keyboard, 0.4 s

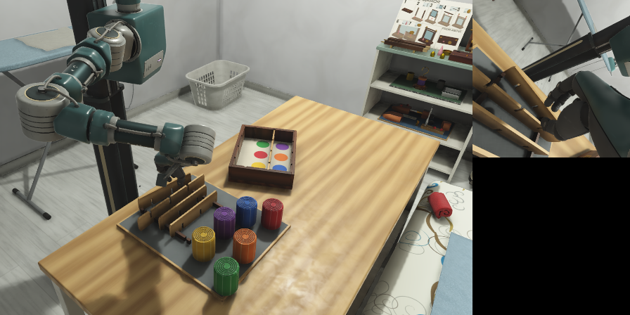R -141 592 761, 10 95 30, -81 -10 58, 17, tips 14 31 124, 21 63 125, 4 62 125, -10 40 66, -21 39 59. Base. Camera 689, 2 56 83, 100 -4 0

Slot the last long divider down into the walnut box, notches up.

> a3 s3 e1 x1
